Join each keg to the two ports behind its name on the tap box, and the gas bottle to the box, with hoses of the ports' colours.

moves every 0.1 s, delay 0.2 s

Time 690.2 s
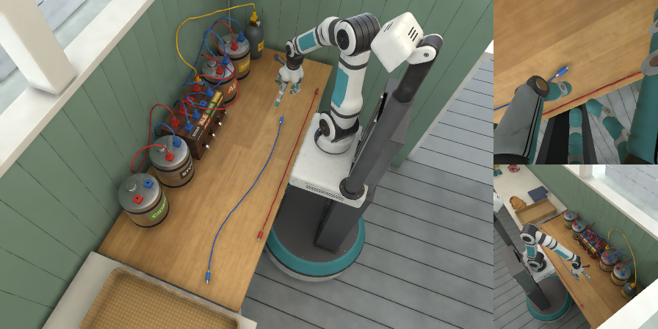C559 R547799532497600508597505478029t500478647i613463629m513518647r487518647l389464631e579667458

B502535500
B502529500
hold
hold
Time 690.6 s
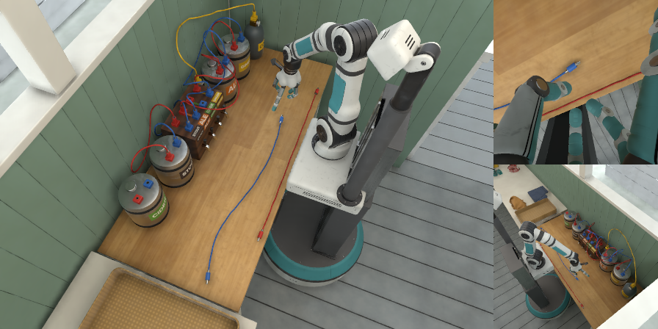C559 R542799521497600508597505478029t500478647i613463629m513518647r487518647l389464631e573667447

hold
hold
hold
hold
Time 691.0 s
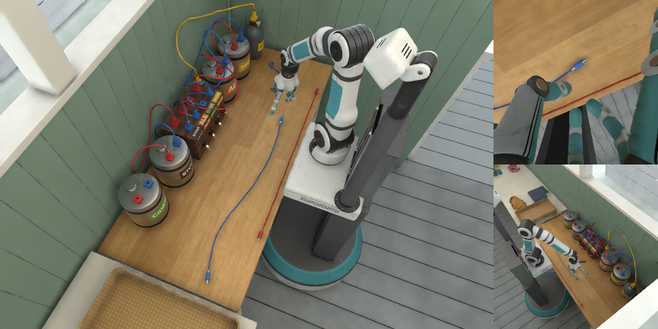C559 R542799521497600508597505478029t500478647i613463629m513518647r487518647l389464631e573667447

hold
hold
R501502500
R501513500
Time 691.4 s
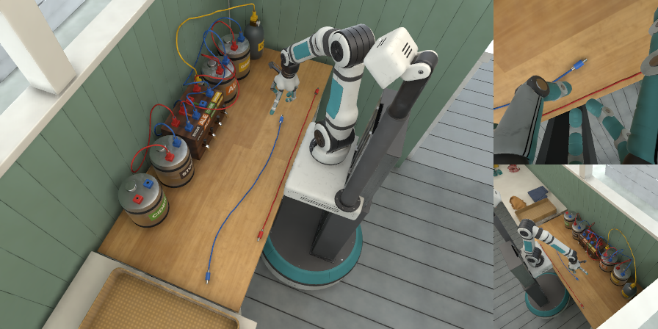C559 R541799520497600508597505478029t500478647i613463629m513518647r487518647l389464631e573667447

R501526500
R502537501
R502543501500501500500
R503543500
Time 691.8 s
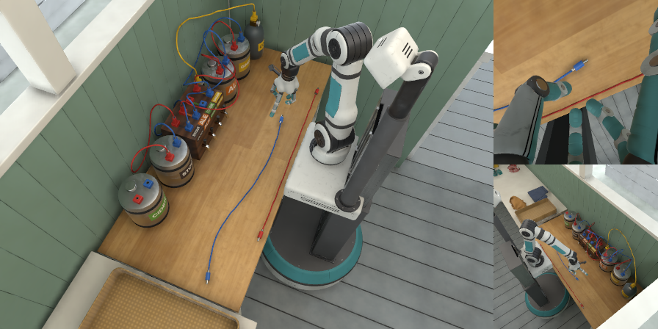C559 R542805520497600508597505478029t500478647i613463629m513518647r487518647l389464631e571668451

R503537500
R502522500
hold
hold
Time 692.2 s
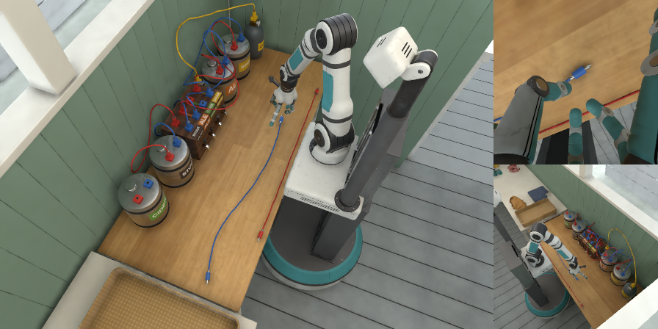C559 R543822520497600507597504477029t500478647i613463629m513518647r487518647l389464631e565673466

hold
hold
hold
hold
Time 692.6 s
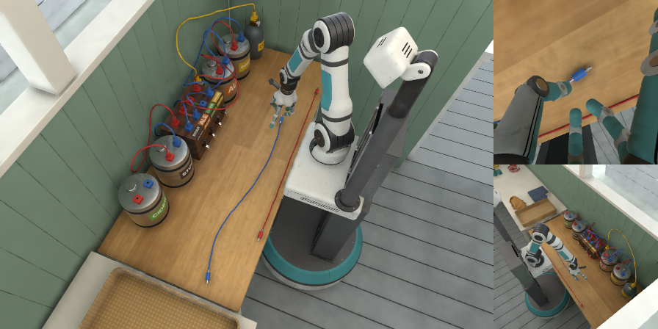C559 R543824520497600508597505477029t500478647i613463629m513518647r487518647l389464631e564674468

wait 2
R501514502501500498500
R501529504502500496500
R501537504502500496500
R500536504
R501532501501500499500
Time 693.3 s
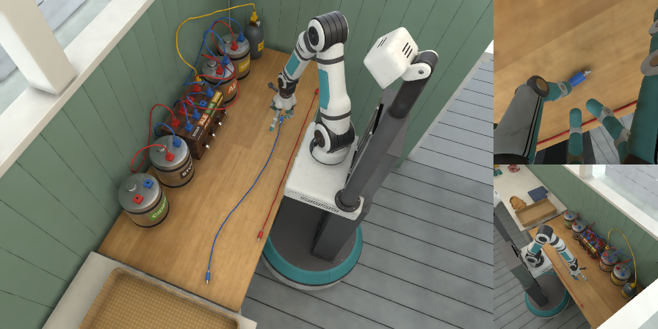C559 R543834522501600510597501477029t500478647i613463629m513518647r487518647l389464631e559679477

R501525500
R500514499
hold
hold
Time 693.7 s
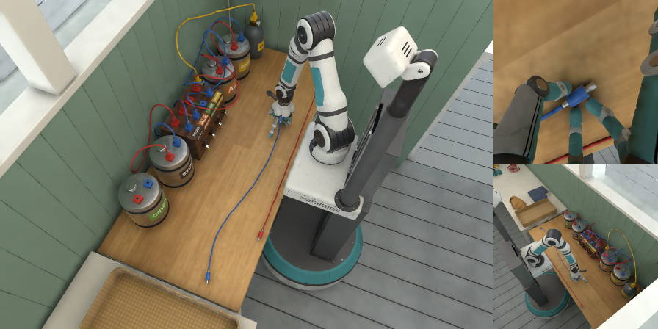C559 R543845522502599510597500477028t500478647i613463629m513518647r488518646l389464631e555686487

hold
Rt500504500m498497500r500498501l499499498
Rt500505500m497496500r501497501
Rt500505500
Rt500505500m497496500r502497501
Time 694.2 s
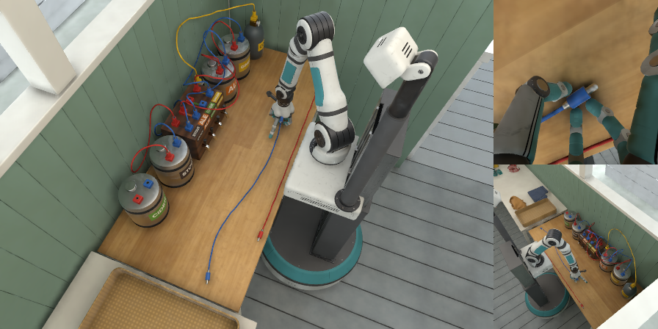C559 R543845522502599510597500477026t500479647i613463629m513517647r488517646l389464631e555686487

Rt500505500m497496500r502497501
Rt500501500m500499500r502496501
Rt500508496i499500501m496494496r503495497
Rt500522485i495502504m488483487r510485489l498500499
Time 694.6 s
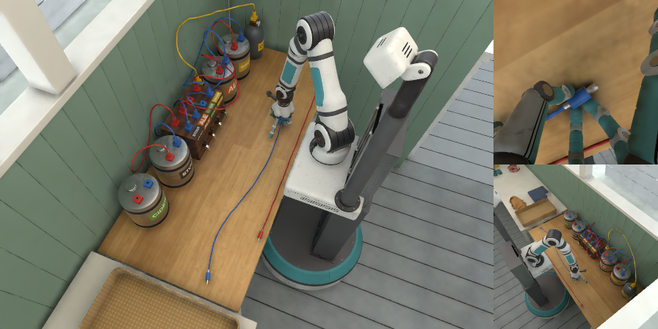C559 R543845522502599510597500477018t500484648i613463629m510515648r491514647l392464633e555686486

Rt500534473i494502505m482475478r516477479l501501501
Rt500535470i494502505m481473476r517474477l504502504
Ri494502505r516474477l506502505
Ri494502505m483474477l506502505
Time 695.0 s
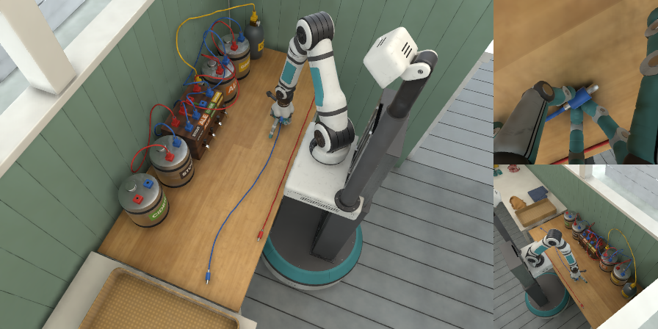C559 R543845522502599510597500477013t500486646i608465633m508513645r493513645l392465634e555686487

Ri494502504l505501504
Ri494502504m484473477l504501503
Rt500533472i494502504r515473477
Ri511496491
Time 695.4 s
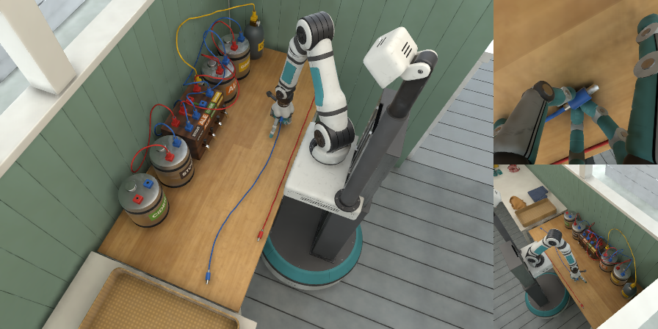C559 R543845522502599510597500477013t500486645i601467638m507513645r493513645l397467638e555686487

Rl502501501
Ri512496490
Rl501501501
Rl499500499
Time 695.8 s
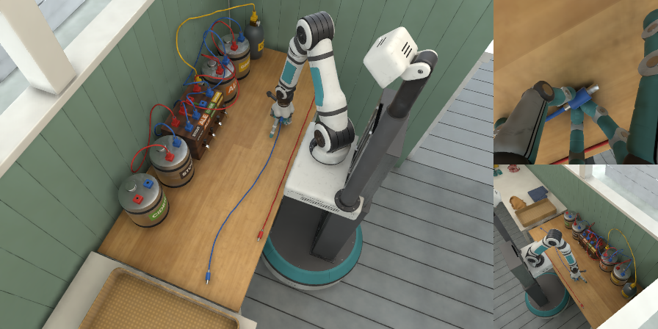C559 R543845522502599510597500477013t500486645i610464631m508513645r493513645l399467639e555686487

Rl498500498
hold
hold
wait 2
R504493508
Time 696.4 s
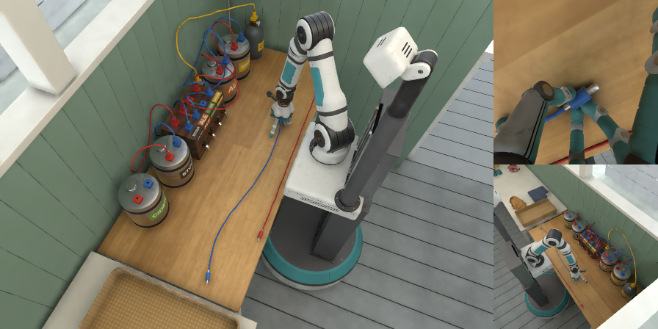C559 R543845522502600510597500477013t500486645i612464629m508513645r493513645l399467639e555686487

R508484518
R513473530500500501500l501501501
R517464538500500502500
R518454542501499503500
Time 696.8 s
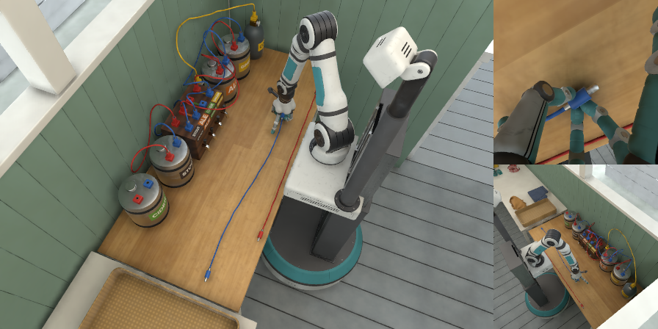C559 R546839529502600510597501477013t500486645i612464629m508513645r493513645l401468641e559683485

R514448537502497503500
R500445511505493503500
R486443483507489502500
R475442466508486501500
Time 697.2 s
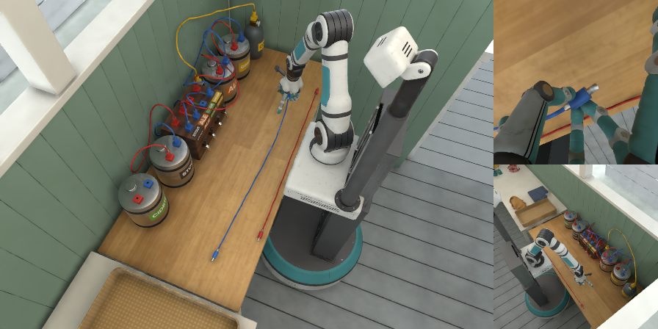C559 R551819542496599513598506482013t500486645i612464629m508513645r493513645l401469641e568675473

R469443462507484501500
R463447462505479500500
R460451462503473499500
R459458464502467497500
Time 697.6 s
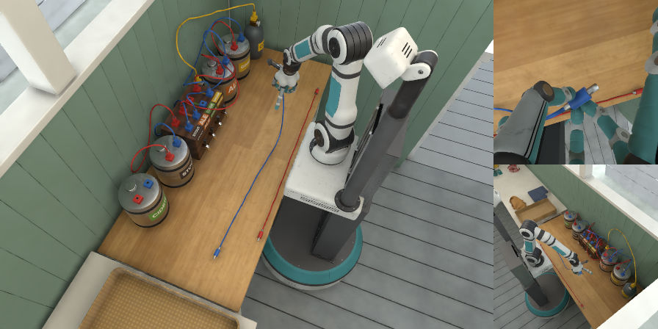C559 R540797529492597522600508503013t500486645i612464629m508513645r493513645l401469641e572668450

R460465467502462496500
R462472470503460495500
R464476472504461495500
R467480474504461495500
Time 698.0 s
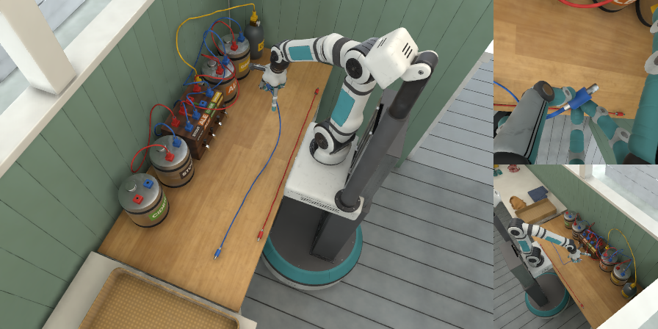C559 R521779513486597521583500556013t500486645i612464629m508513645r493513645l401469641e582667430

R468484475504460496500
R469486476505460496500
R470487477506461496500
R471488477506461497500
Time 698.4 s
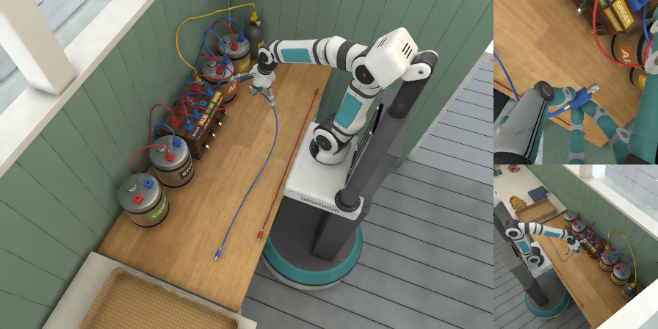C559 R507771502481596519538490592013t500486645i612464629m508513645r493513645l401469641e586667428

R472489477507461497500
R474489477508461497500
R474489477508462498500
R474490477508462499500
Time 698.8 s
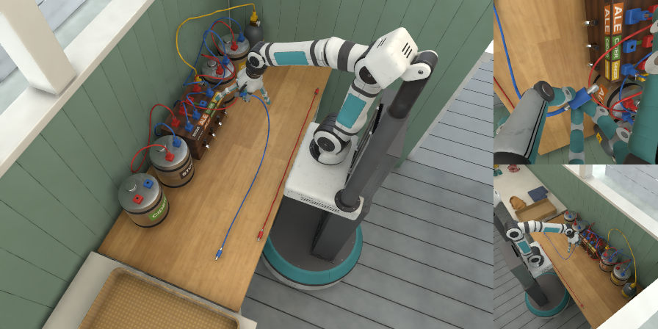C559 R494766492476596517482478596013t500486645i612464629m508513645r493513645l401469641e587667429

R475491477509462499500
R475491476511462499500
R476491476511462499500
R476492476512462500500
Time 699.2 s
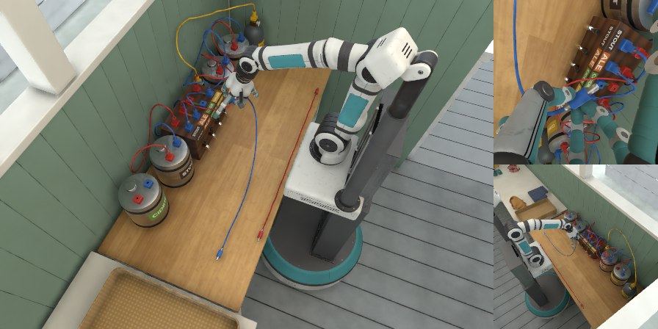C559 R484763483471594516439469573013t500486645i612464629m508513645r493513645l401469641e588667431

R476492477512462501500
R477492476513463501500
R478492476514463501500
R478492476514463502500
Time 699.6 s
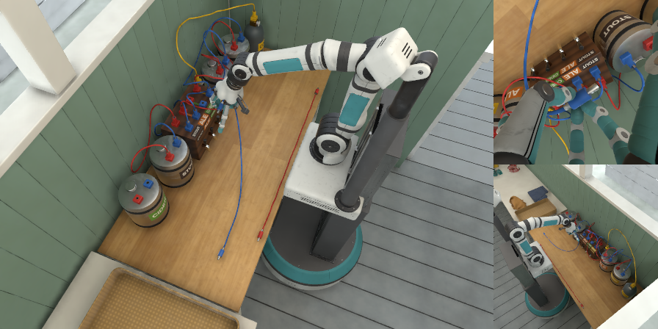C559 R473760473463592514411460523013t500486645i612464629m508513645r493513645l401469641e587667433

R478492476515464503500
R478492475516464504500
R479492474517464504500
R479492475518465505500
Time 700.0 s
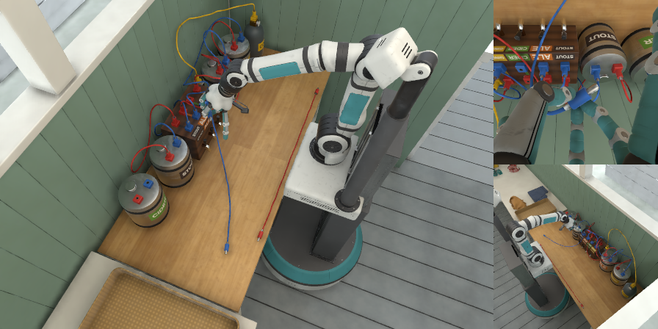C559 R462756460452587511418460459013t500486645i612464629m508513645r493513645l401469641e586667434

R479493475518466506500
R479493474519466507500
R479493473520467508500
R476492468520468510500
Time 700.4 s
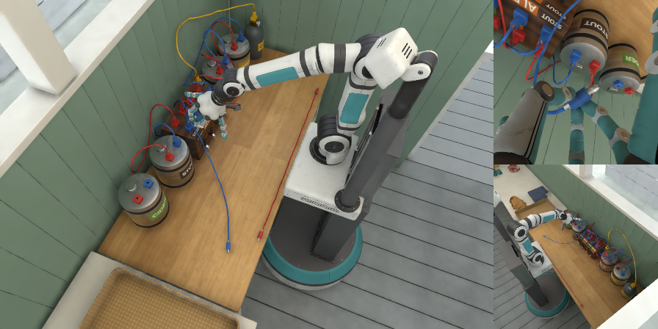C559 R452753449441581507454473416013t500486645i612464629m508513645r493513645l401469641e584667435

R472491462519469513500
R466490454514475518500
R460491447506483521500
R457495443500487522500
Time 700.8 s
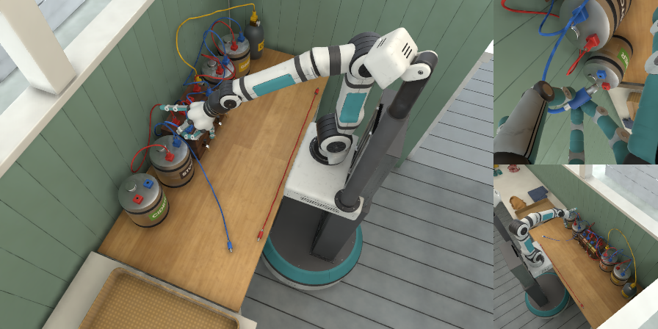C559 R441750436429570500493493400013t500486645i612464629m508513645r493513645l401469641e581667436

R456500444498490521500
R463512459498495516500
R471527479500500509500
R478535493501504504500
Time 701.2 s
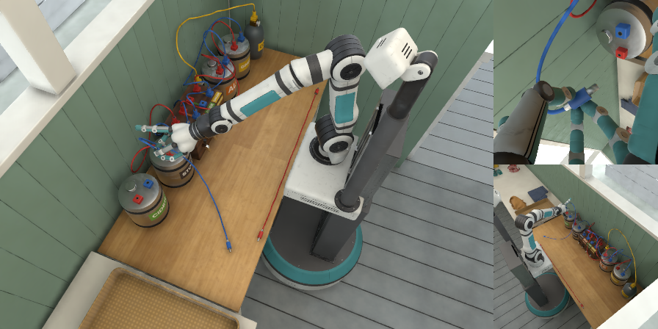C559 R422748412412547488512497401013t500486645i612464629m508513645r493513645l401469641e566667435

R482536499502507502500
R484535500503507501500
R484536500503506500500
R486531501501504500500
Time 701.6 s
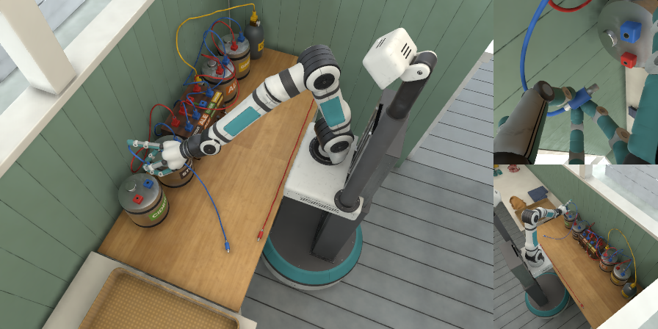C559 R411765409409542496505501400013t500486645i612464629m508513645r493513645l401469641e545673429

R489524501
R495513501
R499504500
R501499500
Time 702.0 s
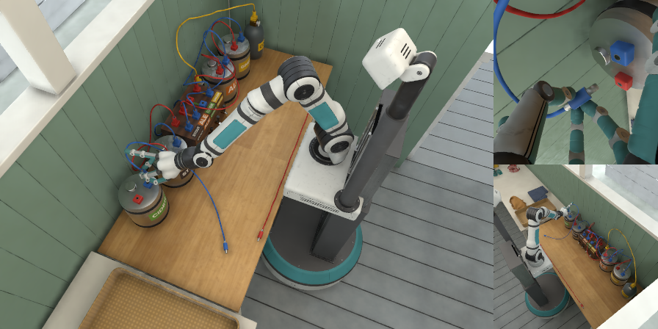C559 R406776409409542500501502400013t500486645i612464629m508513645r493513645l401469641e534678426

hold
hold
hold
R502498501
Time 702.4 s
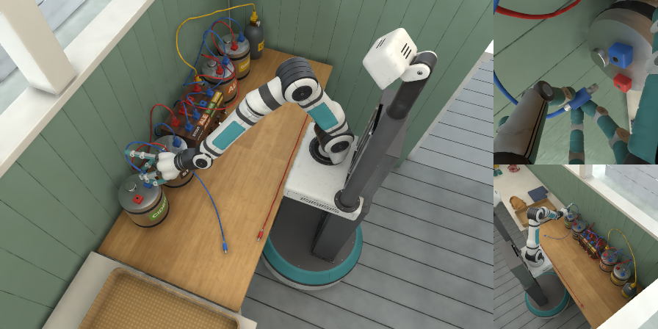C559 R406776409409542499501502400013t500486645i612464629m508513645r493513645l401469641e534679426

hold
R502498502
hold
hold
